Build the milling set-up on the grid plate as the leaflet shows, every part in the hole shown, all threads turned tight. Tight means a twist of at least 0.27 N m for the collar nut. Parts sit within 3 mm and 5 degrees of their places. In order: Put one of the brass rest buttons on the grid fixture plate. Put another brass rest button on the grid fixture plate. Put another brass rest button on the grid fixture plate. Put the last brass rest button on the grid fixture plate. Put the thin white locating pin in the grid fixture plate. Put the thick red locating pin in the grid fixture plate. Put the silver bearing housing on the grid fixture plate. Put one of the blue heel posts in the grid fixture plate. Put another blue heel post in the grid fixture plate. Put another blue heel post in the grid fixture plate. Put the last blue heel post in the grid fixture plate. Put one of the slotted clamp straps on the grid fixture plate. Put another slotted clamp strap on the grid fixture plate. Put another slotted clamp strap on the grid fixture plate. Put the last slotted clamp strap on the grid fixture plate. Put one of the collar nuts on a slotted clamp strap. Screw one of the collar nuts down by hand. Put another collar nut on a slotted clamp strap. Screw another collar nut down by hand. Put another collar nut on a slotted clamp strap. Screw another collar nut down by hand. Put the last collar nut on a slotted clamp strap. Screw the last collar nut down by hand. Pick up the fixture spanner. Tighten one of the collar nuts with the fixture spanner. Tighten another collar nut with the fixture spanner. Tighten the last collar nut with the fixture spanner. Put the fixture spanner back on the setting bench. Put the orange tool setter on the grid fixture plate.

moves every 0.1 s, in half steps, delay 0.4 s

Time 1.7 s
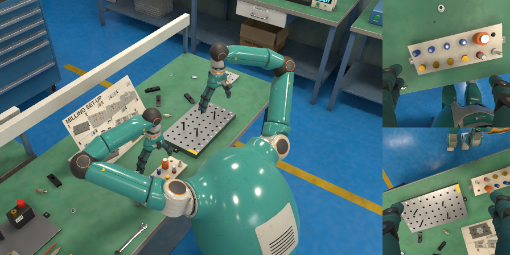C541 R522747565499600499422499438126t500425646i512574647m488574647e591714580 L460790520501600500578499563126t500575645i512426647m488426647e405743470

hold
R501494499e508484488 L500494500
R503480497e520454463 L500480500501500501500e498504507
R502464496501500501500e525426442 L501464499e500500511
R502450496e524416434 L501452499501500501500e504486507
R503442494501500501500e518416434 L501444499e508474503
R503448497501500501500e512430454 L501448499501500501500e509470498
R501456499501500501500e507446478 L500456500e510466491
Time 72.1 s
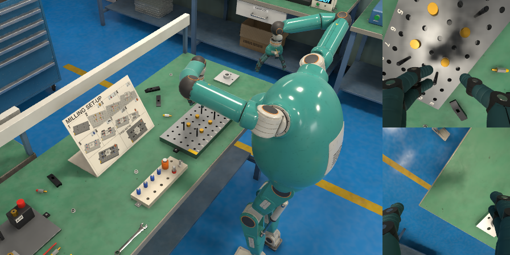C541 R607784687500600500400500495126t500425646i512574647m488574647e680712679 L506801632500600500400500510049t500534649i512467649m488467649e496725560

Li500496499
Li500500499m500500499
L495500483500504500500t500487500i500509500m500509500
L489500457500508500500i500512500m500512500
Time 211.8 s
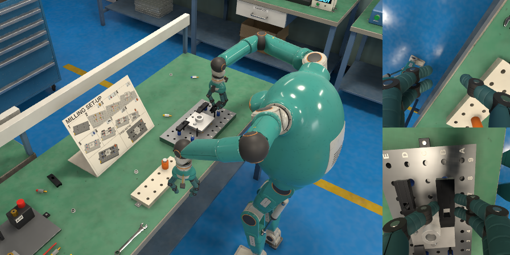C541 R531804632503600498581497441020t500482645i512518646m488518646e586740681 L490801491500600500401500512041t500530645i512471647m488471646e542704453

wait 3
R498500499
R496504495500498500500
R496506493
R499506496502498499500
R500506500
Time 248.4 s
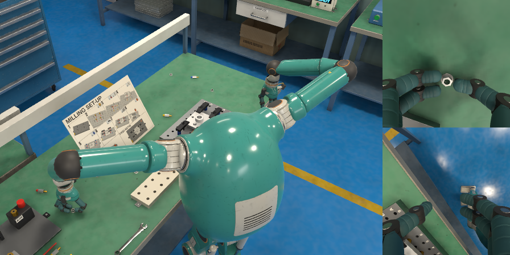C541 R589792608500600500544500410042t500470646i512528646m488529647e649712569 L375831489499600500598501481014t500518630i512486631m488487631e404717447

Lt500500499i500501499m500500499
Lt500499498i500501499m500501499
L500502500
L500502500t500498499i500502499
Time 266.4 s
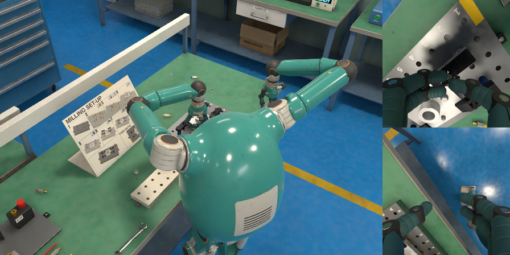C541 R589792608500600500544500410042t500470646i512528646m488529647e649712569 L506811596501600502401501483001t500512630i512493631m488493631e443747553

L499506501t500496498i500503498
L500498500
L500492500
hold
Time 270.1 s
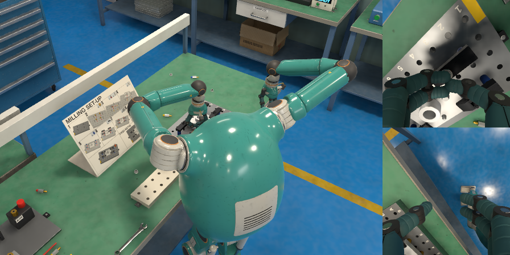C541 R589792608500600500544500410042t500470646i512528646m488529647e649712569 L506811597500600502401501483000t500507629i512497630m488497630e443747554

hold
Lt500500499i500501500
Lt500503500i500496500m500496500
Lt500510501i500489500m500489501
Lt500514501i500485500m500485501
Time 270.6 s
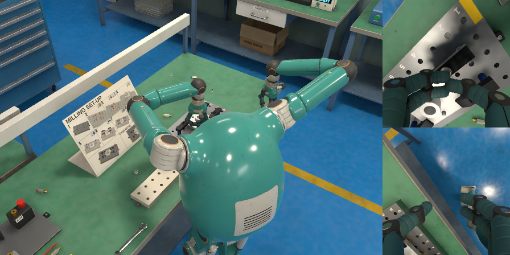C541 R589792608500600500544500410042t500470646i512528646m488529647e649712569 L506808597500600502401501483000t500507629i512497630m488497630e443746554

Li500486501m500486501
hold
Lt500503500
Li500498500
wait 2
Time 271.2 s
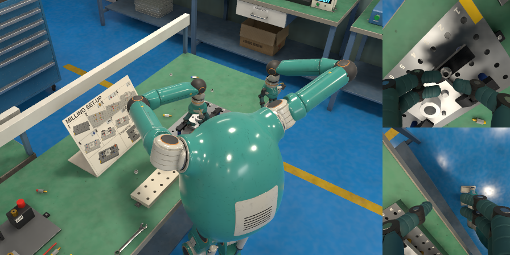C541 R589792608500600500544500410042t500470646i512528646m488529647e649712569 L506808597500600502401501483018t500519630i512484630m488484631e443746554

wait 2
L501510499496500501500t500499500i500501500m500501500
L503522494494500503500
L501524496
L500520500t500499500
L500512500
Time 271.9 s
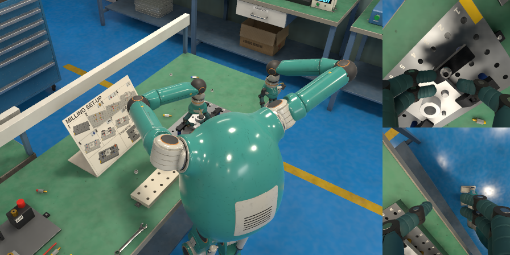C541 R589792608500600500544500410042t500470646i512528646m488529647e649712569 L506808597500600502401501483026t500522630i512479631m488479631e443746554

hold
hold
Lt500496500i500504500m500505500
Lt500495500i500505500
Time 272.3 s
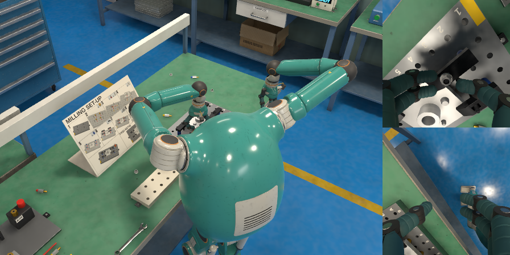C541 R589792608500600500544500410042t500470646i512528646m488529647e649712569 L506813596499600500401499483024t500521630i512480631m488480631e444748554

Li500505500m500505500
Lt500497500i500505500m500505500
Lt500497500i500505500m500505500
Lt500497500i500505500m500505500
Lt500501500i500505500m500505500
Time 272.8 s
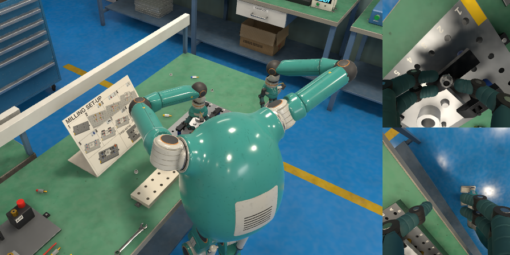C541 R589792608500600500544500410042t500470646i512528646m488529647e649712569 L506813596499600500401499483018t500518630i512483631m488483631e444748554

Lt500501499i500500499m500505499
Lt500497497i500502498m500502498
Lt500494497i500503498m500503498
Li500504498m500502498
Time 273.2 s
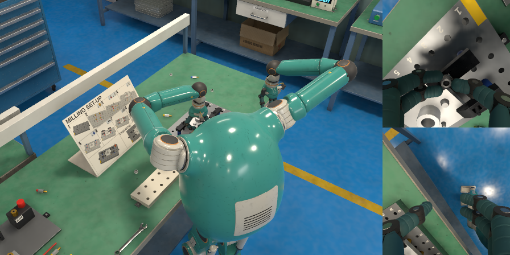C541 R589792608500600500544500410042t500470646i512528646m488529647e649712569 L506813596499600500401499483010t500515631i512488631m488489631e444748554

Lm500503498
Li500505498
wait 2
L500500500500544500500
L500500500499590501500
L500500500499606501500
L501500499499606501500t500494497i500506497m500505497
L500500500499606501500i500507497
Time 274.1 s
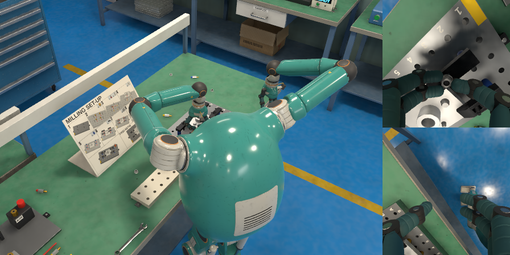C541 R589792608500600500544500410042t500470646i512528646m488529647e649712569 L506813596499600500401499483009t500515630i512488631m488490631e444748554

L500500500497606500500t500493496m500506496
L500500500497606500500
L500500500499606501500
L500500500500606500500
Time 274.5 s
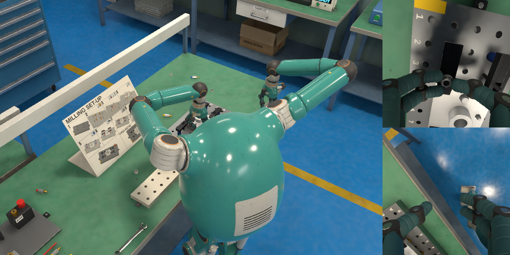C541 R589792608500600500544500410042t500470646i512528646m488529647e649712569 L506813596498600500416498554009t500515630i512488631m488490631e445746555

L500500500500606500500
L500500500499606501500
L500500500499606501500
L500502500499606501500
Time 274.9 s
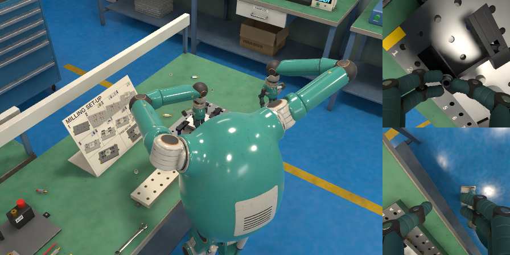C541 R589792608500600500544500410042t500470646i512528646m488529647e649712569 L506813596498600501482499598009t500515630i512488631m488490631e445744555

L500502500499606501500
L500500500499606501500
L500500500497606500500
L500500500497606500500
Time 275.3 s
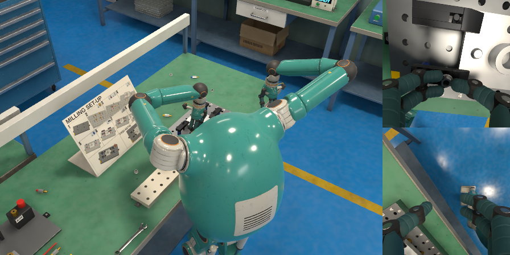C541 R589792608500600500544500410042t500470646i512528646m488529647e649712569 L506813596498600502559499581009t500515630i512487631m488490631e445743555

L500500500500606500500
L500500500500606500500
L500500500499606501500
L501500501499606501500
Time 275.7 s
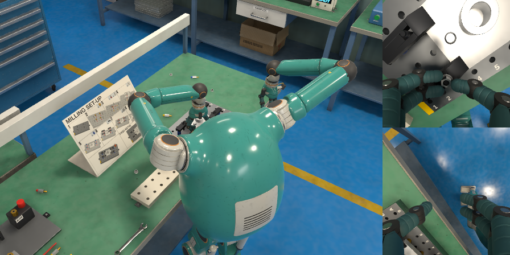C541 R589792608500600500544500410042t500470646i512528646m488529647e649712569 L506813595499600502599501513009t500515630i512487631m488490631e444742555

L501500501499608501500
L501500501499608501500
L501500501499606501500
L501500501499606501500
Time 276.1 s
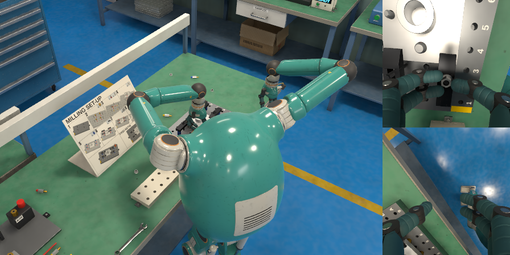C541 R589792608500600500544500410042t500470646i512528646m488529647e649712569 L506813596501600502578501437009t500515630i512487631m488490631e443741554

L501500501499606501500
L501500501499606501500
L501500501499598501500
L500500500499562501500
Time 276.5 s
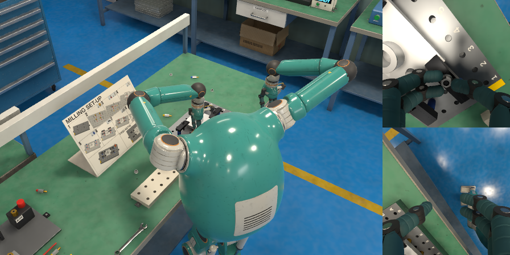C541 R589792608500600500544500410042t500470646i512528646m488529647e649712569 L506813596501600501507501400009t500515630i512487631m488490631e444740555

Lt500494497i500508496
Lt500495498i500507496m500505497
Lt500496498i500506496m500504497
Lt500497499i500505498m500503498
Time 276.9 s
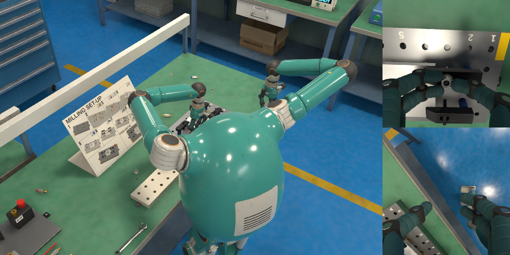C541 R589792608500600500544500410042t500470646i512528646m488529647e649712569 L506813596500600500434500425009t500515630i512488631m488490631e444740555

Lt500499499i500502499m500501499
Lt500501500i500499500m500499500
Lt500502500i500498500m500498500
Lt500504500i500496500m500496500
Lt500505500i500495500m500495500
Lt500503500i500495500m500493500
hold
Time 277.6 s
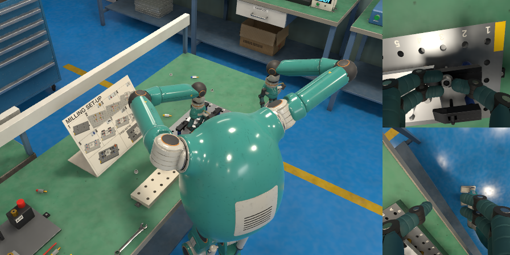C541 R589792608500600500544500410042t500470646i512528646m488529647e649712569 L506813596500600500428500431010t500516630i512487631m488490631e445740555

hold
hold
L501500501500494500500i500500499
L501498501501456499500
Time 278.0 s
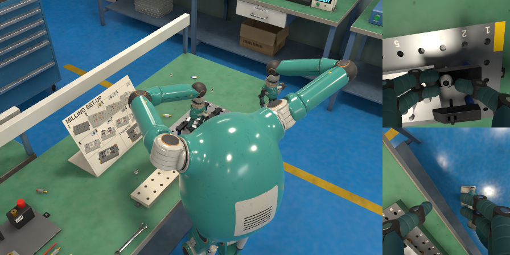C541 R589792608500600500544500410042t500470646i512528646m488529647e649712569 L506813596500600500428500431020t500520630i512482631m488484631e445740555

L501496499501416499500
L500498497501400499500
L501500499501396499500
L500500500501394499500
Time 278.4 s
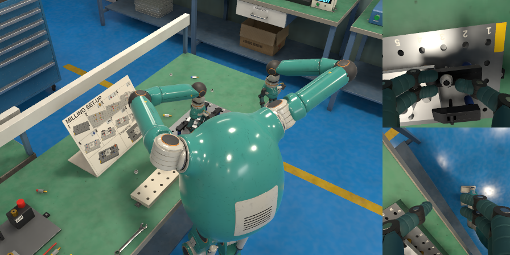C541 R589792608500600500544500410042t500470646i512528646m488529647e649712569 L506813596500600500432500426022t500520630i512481631m488481631e445740555

L500500500501396499500
L500500500501396499500
L500500500500394500500
L500500500500394500500
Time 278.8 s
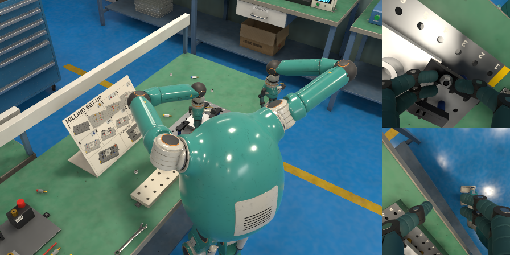C541 R589792608500600500544500410042t500470646i512528646m488529647e649712569 L506813596501600501502501400022t500520630i512481630m488481631e444740555

L501500499501396499500
L501500499501396499500
L500500500501396499500
L501500501501396499500
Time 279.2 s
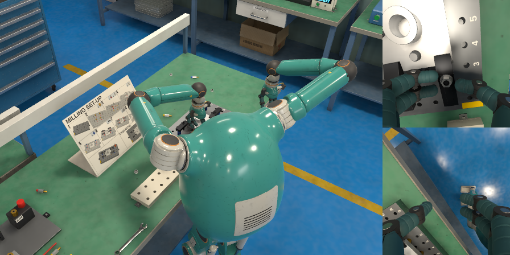C541 R589792608500600500544500410042t500470646i512528646m488529647e649712569 L506813596500600502574501432022t500520630i512481630m488481631e444740555

L500500500501396499500
L500500500500396500500
L500500500500394500500
L500500500503394500500
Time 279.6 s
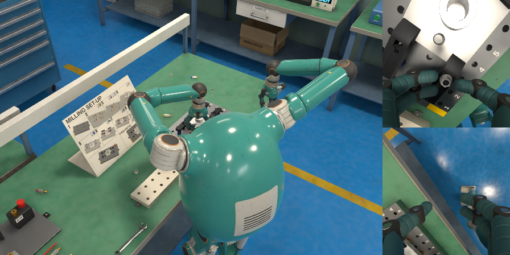C541 R589792608500600500544500410042t500470646i512528646m488529647e649712569 L506813596500600502600500505022t500520630i512481630m488481631e444741555

L500500500503396500500
L500500500501396499500
L500500500501396499500
L500500500501396499500
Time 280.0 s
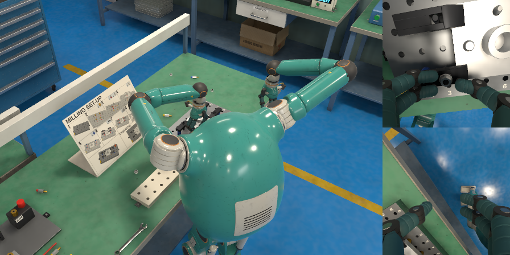C541 R589792608500600500544500410042t500470646i512528646m488529647e649712569 L506813596499600502565499576022t500520630i512481630m488481631e444742555

L500500500501396499500
L499502501501396499500
L499502501500394500500
L500504500500394500500
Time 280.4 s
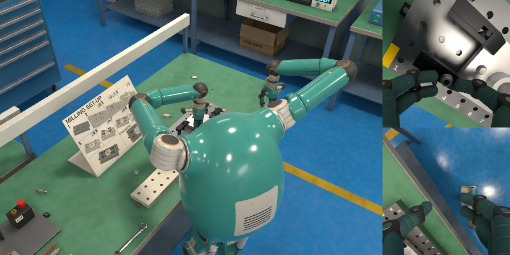C541 R589792608500600500544500410042t500470646i512528646m488529647e649712569 L506813596498600501492498600022t500520630i512481630m488481631e445744555

L501504499501404499500t500495499i500504500m500505499
L500500500501442499500i500505500
L500498500500480500500t500495500i500505500m500505500
L500500500500496500500t500497500i500505500m500505500
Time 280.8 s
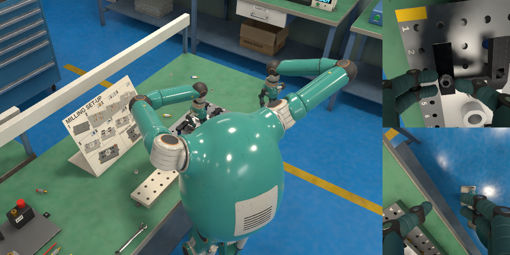C541 R589792608500600500544500410042t500470646i512528646m488529647e649712569 L506813596498600500422498563022t500520630i512481630m488481631e445745555

Lt500497500i500505500m500505500
Lt500502500i500505500m500505500
Li500505500m500501500
Li500505500
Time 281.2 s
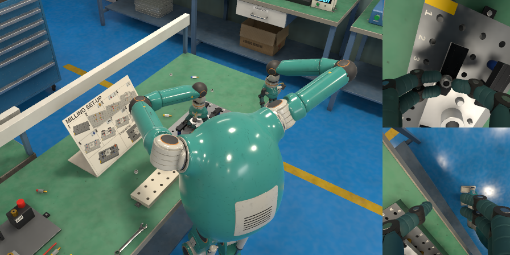C541 R589792608500600500544500410042t500470646i512528646m488529647e649712569 L506813596499600500405499531012t500515629i512486630m488486631e445747554

Li500505500m500499499
Lt500497499i500500499m500502499
Lt500495498i500501498m500504498
Lt500493496i500503497m500506497
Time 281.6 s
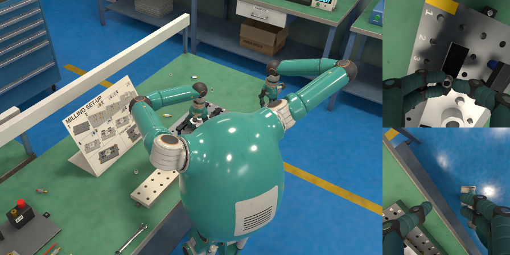C541 R589792608500600500544500410042t500470646i512528646m488529647e649712569 L506813596499600500405499531008t500516629i512492630m488489631e445747554

Lt500496499i500502499m500504499
Lt500498500m500501500
Li500503499m500501500
Lt500497499m500502500
Lm500502499
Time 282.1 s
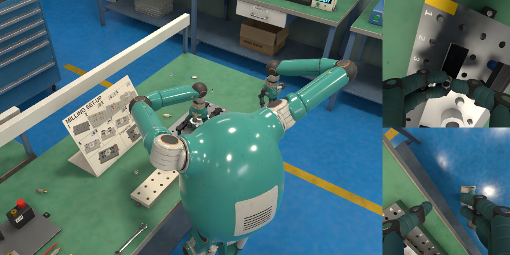C541 R589792608500600500544500410042t500470646i512528646m488529647e649712569 L506814596499600500405499531004t500513628i512493630m488492629e445747554

L501500501500508500500t500496498i500504498m500503499
L501502501500544500500
L501502501499584501500i500505498
L501502501499602501500t500495498m500503499
L501502501499606501500i500506497m500504498
L501502501499606501500t500494498
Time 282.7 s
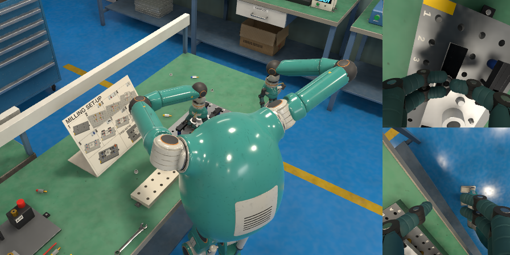C541 R589792608500600500544500410042t500470646i512528646m488529647e649712569 L506813596499600500407499537002t500513629i512493630m488493629e445747554

L501502501499604501500
L501502501499604501500
L501502501499606501500
L501502501497606500500
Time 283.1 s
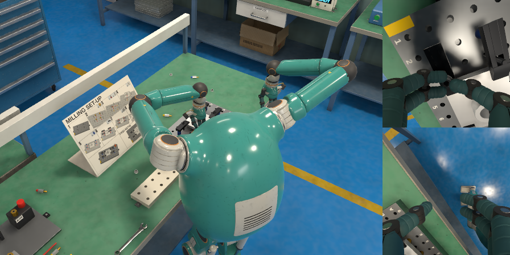C541 R589792608500600500544500410042t500470646i512528646m488529647e649712569 L506813596498600501459498591002t500513629i512493630m488493630e445745555

L501502501497606500500
L501502501500604500500
L501502501500604500500
L501502501499606501500
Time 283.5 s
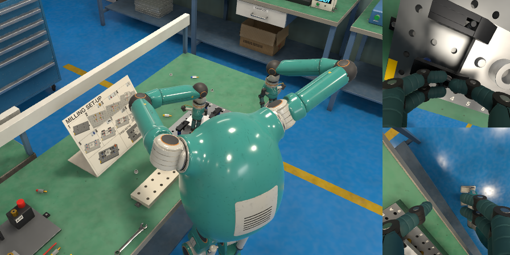C541 R589792608500600500544500410042t500470646i512528646m488529647e649712569 L506813596498600502537499593002t500512629i512493631m488493630e445743555

L501502501499606501500
L501502501500604500500
L501502501500604500500
L501502501499606501500
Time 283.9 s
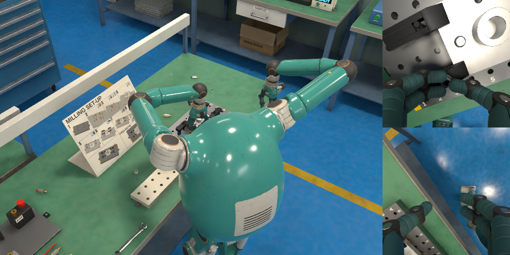C541 R589792608500600500544500410042t500470646i512528646m488529647e649712569 L506813596499600502593500538002t500512629i512493631m488493630e444742555

L501502501499606501500
L501502501499606501500
L501502501499606501500
L501502501499604501500
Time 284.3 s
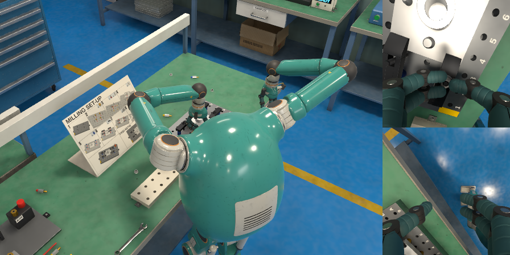C541 R589792608500600500544500410042t500470646i512528646m488529647e649712569 L506813596500600503592501460002t500512629i512493631m488493630e444741555

L501502501499604501500
L501502501497606500500
L501502501497606500500t500496498m500505497
L501502501499606501500
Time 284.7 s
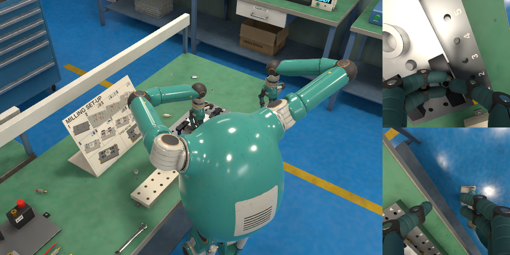C541 R589792608500600500544500410042t500470646i512528646m488529647e649712569 L506813596500600502535501406002t500512629i512493630m488493630e444740555

L501502501499598501500
L501502501500560500500
L501502501500520500500
hold
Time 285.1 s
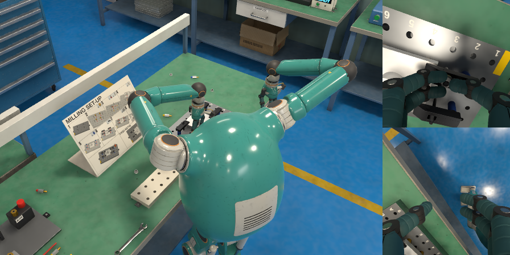C541 R589792608500600500544500410042t500470646i512528646m488529647e649712569 L506814596501600500456501410002t500513629i512493630m488493630e444740555

hold
Lt500496498i500504498m500503498
Lt500499499i500501499m500501499
Lt500501500i500499500m500499500
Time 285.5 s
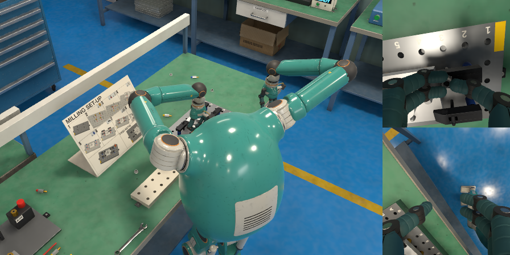C541 R589792608500600500544500410042t500470646i512528646m488529647e649712569 L506814596500600500427500432002t500513629i512494630m488494630e445740555

Lt500502500i500498500m500498500
Lt500503500i500496500m500496500
Lt500504500i500495500m500495500
Lt500509501i500490500m500490500
Lm500491501
Lt500502500i500493500
Lt500498500
L500500500500492500500t500497500
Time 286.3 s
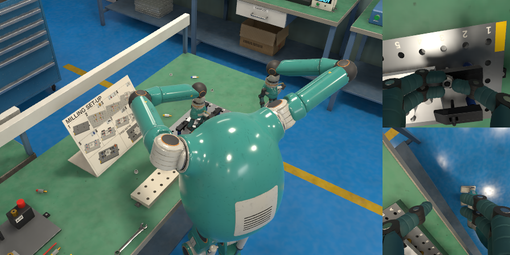C541 R589792608500600500544500410042t500470646i512528646m488529647e649712569 L506814596500600500427500432009t500516629i512491630m488490630e445740555

L500498500500456500500
L500496500501416499500
L499496499501398499500
L499500499501396499500
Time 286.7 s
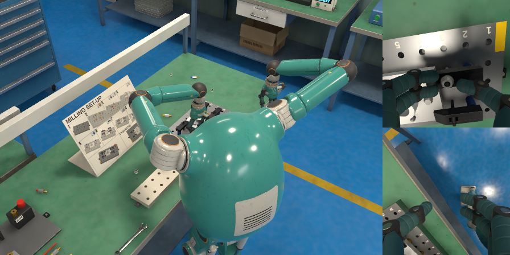C541 R589792608500600500544500410042t500470646i512528646m488529647e649712569 L506814596500600500427500432022t500522629i512482630m488482630e445740555

L500500500501396499500
L501500501501394499500
L500500500501394499500
L500500500501396499500
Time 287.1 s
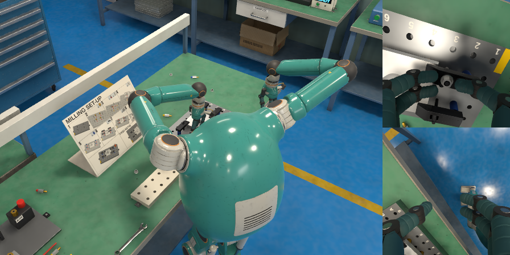C541 R589792608500600500544500410042t500470646i512528646m488529647e649712569 L506813596501600501472501404021t500520630i512481630m488482630e444740555

L500500500501396499500
L500500500500394500500
L500500500500394500500
L500500500501396499500
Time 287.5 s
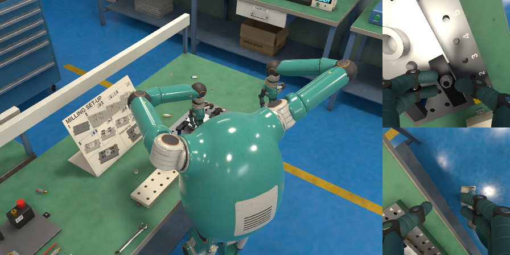C541 R589792608500600500544500410042t500470646i512528646m488529647e649712569 L506813596501600502550501413021t500520630i512481630m488482630e444740555

L501502499501396499500
L500500500501394499500
L500500500501394499500
L500500500501396499500
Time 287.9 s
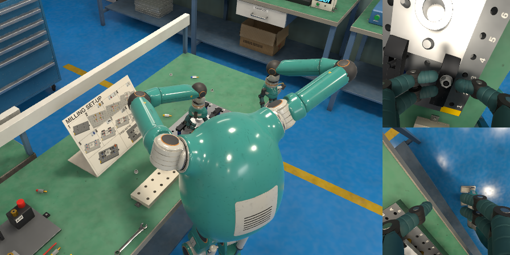C541 R589792608500600500544500410042t500470646i512528646m488529647e649712569 L506813596500600502597501476021t500520630i512481630m488482630e444741555

L500500500500396500500
L500500500500394500500
L500500500501394499500
L500500500501396499500
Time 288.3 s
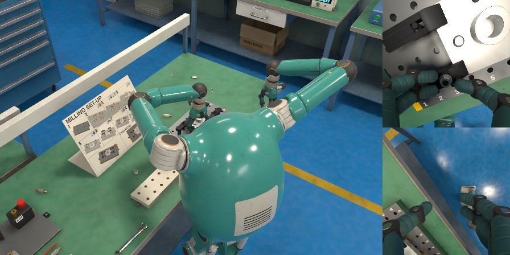C541 R589792608500600500544500410042t500470646i512528646m488529647e649712569 L506813596499600502585499553021t500520630i512481630m488482630e444742555

L500500500500396500500
L501500501500394500500
L501502501503394500500
L500504500503396500500
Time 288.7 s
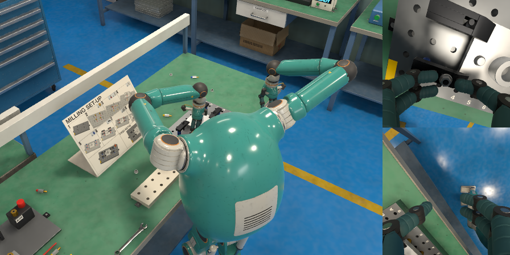C541 R589792608500600500544500410042t500470646i512528646m488529647e649712569 L506813596499600501520499598021t500520630i512481630m488482630e445743555

L499504499501396499500
L500502500501402499500t500496500i500504500m500504500
L500500500500440500500t500495500m500505500
L500500500500480500500t500495500i500504500m500505500
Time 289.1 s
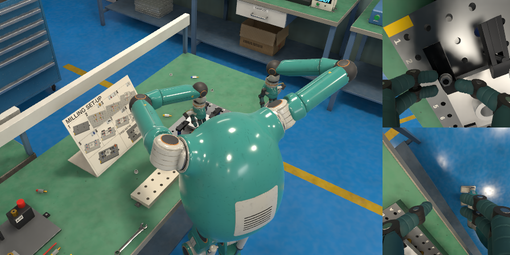C541 R589792608500600500544500410042t500470646i512528646m488529647e649712569 L506813596498600501443498582021t500520630i512481630m488482630e445745555

Lt500496500i500504500m500505500
Lt500502500i500504501m500505500
Li500504500m500505500
Li500505500m500505500
